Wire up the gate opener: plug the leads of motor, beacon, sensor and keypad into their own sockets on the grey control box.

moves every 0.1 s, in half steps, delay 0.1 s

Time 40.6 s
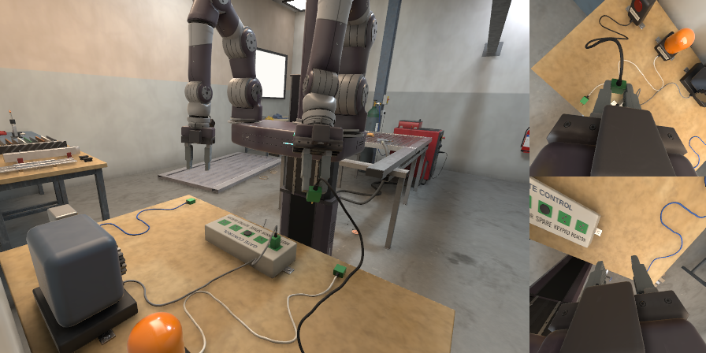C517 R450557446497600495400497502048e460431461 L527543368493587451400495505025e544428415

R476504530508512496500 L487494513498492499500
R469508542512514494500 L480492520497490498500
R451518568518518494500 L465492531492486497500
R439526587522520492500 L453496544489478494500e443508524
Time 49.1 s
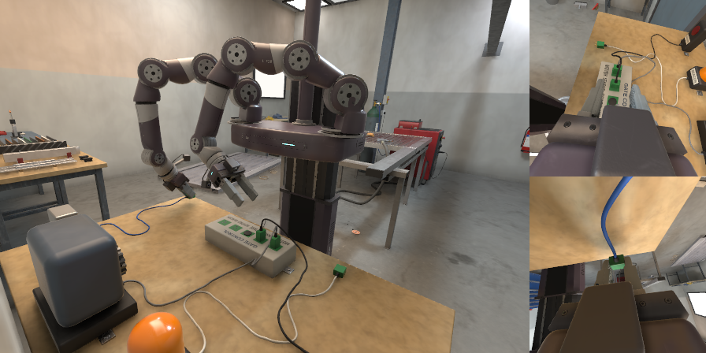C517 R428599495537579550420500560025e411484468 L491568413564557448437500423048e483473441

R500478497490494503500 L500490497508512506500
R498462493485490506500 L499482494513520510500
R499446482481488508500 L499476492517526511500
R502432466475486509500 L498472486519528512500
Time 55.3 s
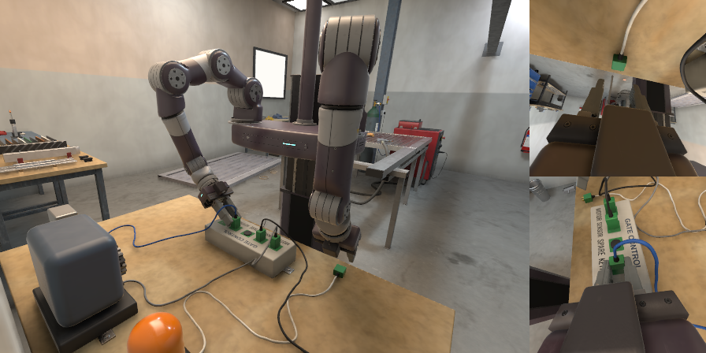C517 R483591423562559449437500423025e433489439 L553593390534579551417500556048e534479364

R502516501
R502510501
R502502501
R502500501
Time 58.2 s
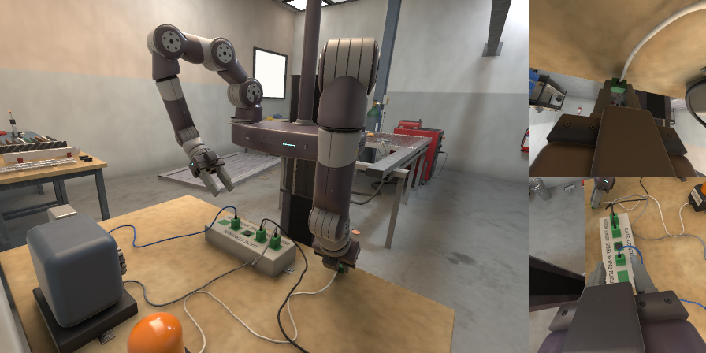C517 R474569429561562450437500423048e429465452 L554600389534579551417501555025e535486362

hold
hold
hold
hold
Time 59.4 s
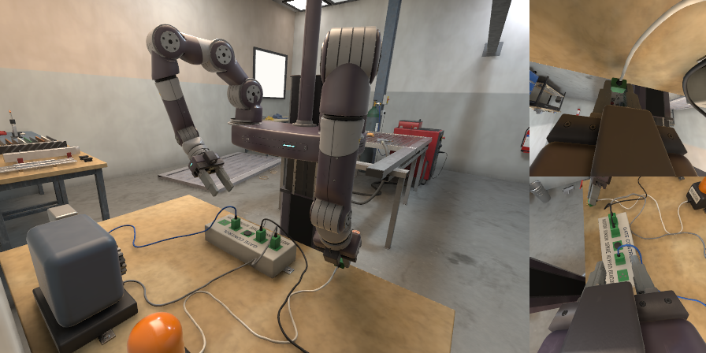C517 R473568430560562449434501425048e428465453 L553597389532581549416501554025e535483364

R467492522505526497500 L486458489476484511500
R459490526508532496500 L481448485472482513500
R455490528510534497500 L474442482469482514500
R456490529510536497500 L468438480470482515500
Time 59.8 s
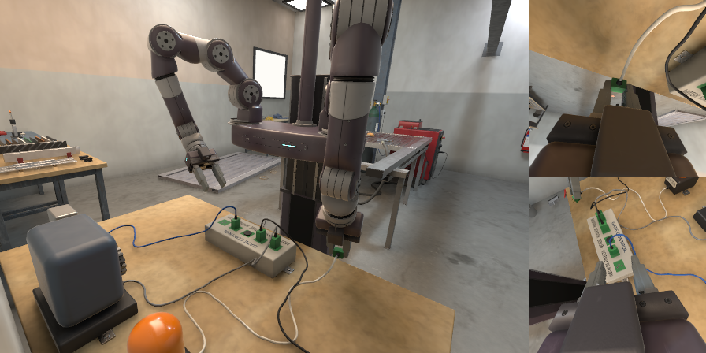C517 R465567434550563440420506440048e424463462 L550587386519592535410503543025e539468368

R455492531508538496500 L462436477472482513500
R455492531508536496500 L457436477472482513500
R454492533510536497500 L452438480469484514500
R454492533510536497500 L451440482468486515500
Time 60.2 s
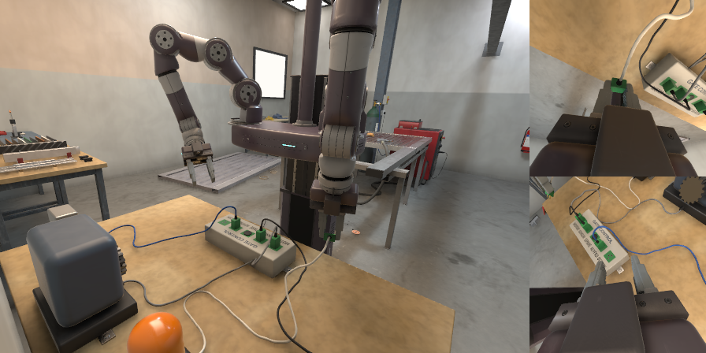C517 R455565441533566433407512465048e420460475 L540574380506599515405502530025e540450379

R456494534510538497500 L447440484469486516500
R458494533508536496500 L443442485469488516500
R457494535508536496500 L436444490470488519500
R457496535510536497500 L435446495473490522500
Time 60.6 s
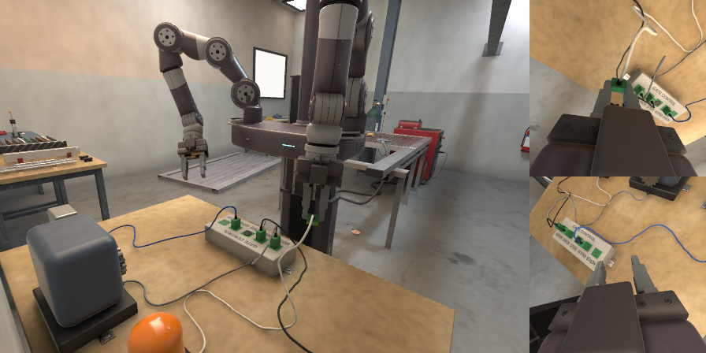C517 R446564447518570431402516490048e420456486 L530562377496600493402497521025e539438396

R466496530508530496500 L443456498481494521500
R477496520507522498500 L456468501488496516500
R482498514506516499500 L464476500490498513500
R484498510503514500500 L466478498491498511500
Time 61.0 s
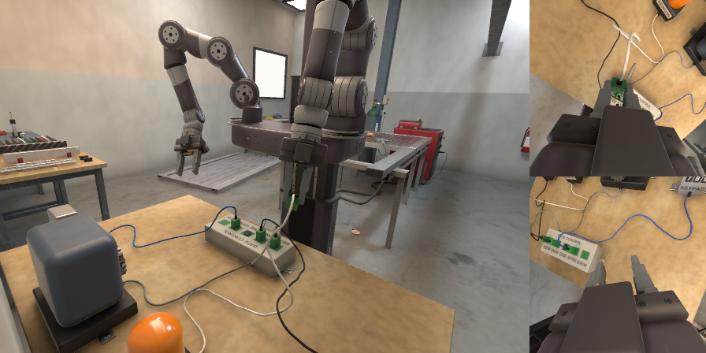C517 R438563454504574433403518515048e422453493 L517553377483595475402486516025e543435415

R484498513503514500500 L466478501490498513500e502494520
R481498518504518498500 L461478507490498513500
R477498523504520498500e517490514 L454476513490496513500
R474498523507522498500e517488514 L453476514491494508500e483486499
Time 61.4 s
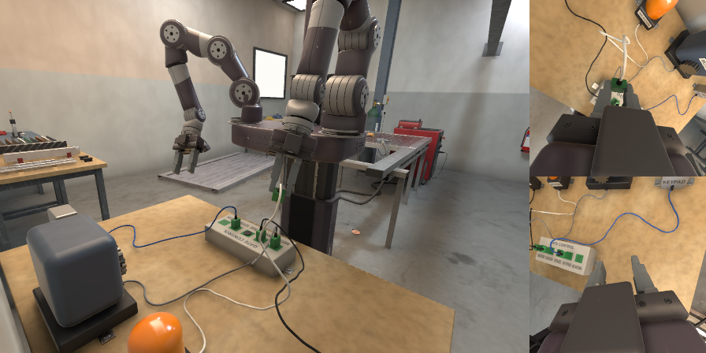C517 R433563457496576435406519527048e422451495 L509548378475591468403479516025e544434419

R472498526507526498500 L454478513491492505500
R466498534508532496500 L456482514492490501500
R460498537510536497500 L458484518494488498500
R459498539510536497500 L461486517495488496500
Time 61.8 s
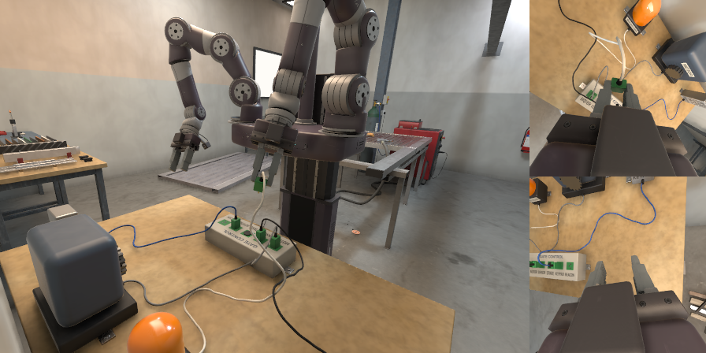C517 R426563463485579441414519548048e425449499 L499544381476589460403478510025e535429419

R461498540510536497500 L460490519494486495500
R462498542510538497500 L457492525494484495500
R462498542508538496500 L450494534492480494500
R464500543508536496500 L438500546489474491500
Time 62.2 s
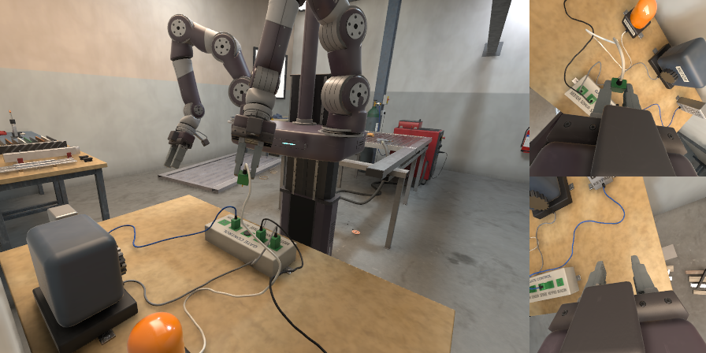C517 R418563471473583452429517569048e428446501 L490542385483588455402482502025e524427421

R464500543510536497500 L433510559489470489500
R464500543511538496500 L436520569490466487500
R464500543511538496500 L447532573489466489500
R467502542510536497500 L459544575489466489500
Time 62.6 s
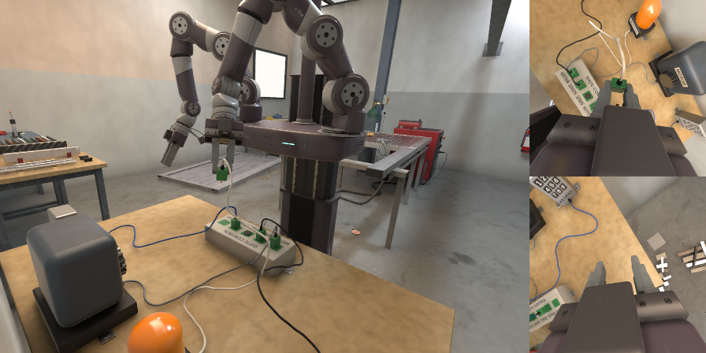C517 R409564481464587466452514587048e429444501 L476544398502584446402490481025e506434432

R468502544510536497500 L470554573490466490500
R470502545510536497500 L480562571489466489500
R470502545508536496500 L490568564489466489500
R470502545508536496500 L501574560489466489500
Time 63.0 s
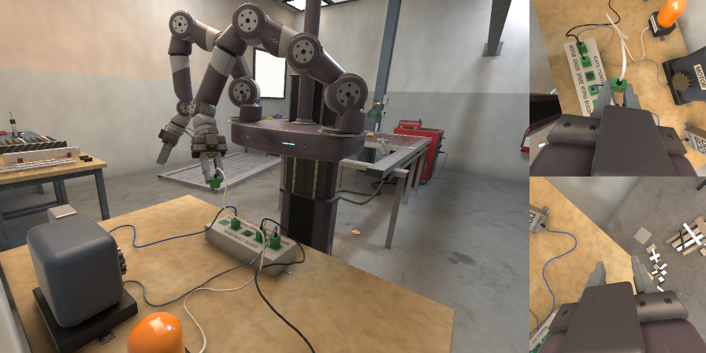C517 R400565492459590485481507598048e430443500 L468557416528577442411498455025e490453444

R473502540510534497500 L509576550489466489500
R480502532510528497500 L516578541489466489500
R486500524507520498500 L518572529487468490500
R490500515504512498500 L516562518489470491500
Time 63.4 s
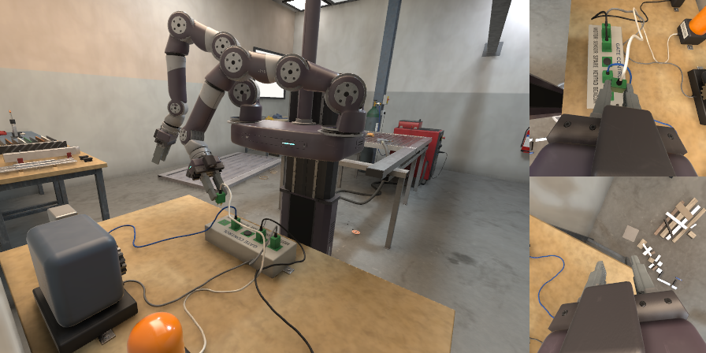C517 R395566499460592499503502600048e429444499 L469572427547569445423501436025e481477451

R497500508503506500500 L513546510492476494500
R500498503 L510528503495484496500
L506514499497492498500
L504504498
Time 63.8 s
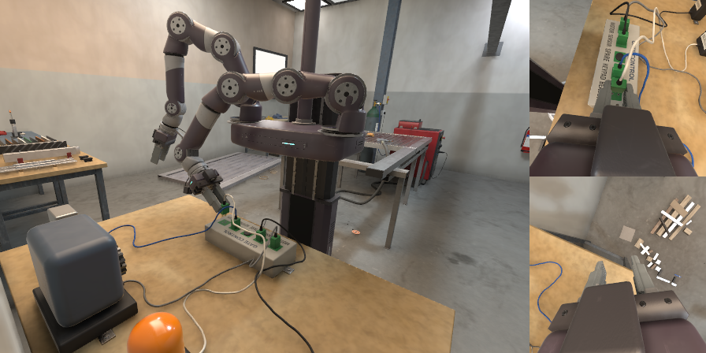C517 R393566502461592503509500600048e428444499 L471583430561562450436501423025e479493451

hold
hold
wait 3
R504496498 L504498498
hold
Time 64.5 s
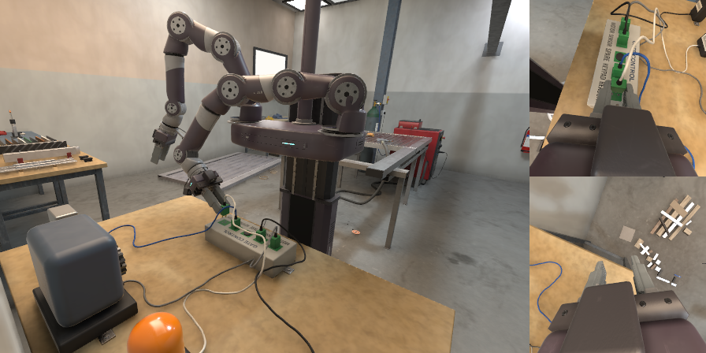C517 R393566502461592503509500600048e428444499 L471583430561561450436501423025e479495451

hold
hold
L503502500
L500506500
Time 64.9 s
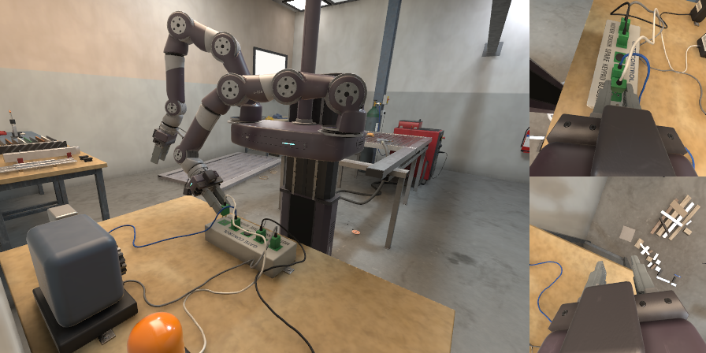C517 R393566501461592503509500600048e428444498 L471583430561561450436500423025e479495451

L500512500
L502518501
L502518501
L503512500
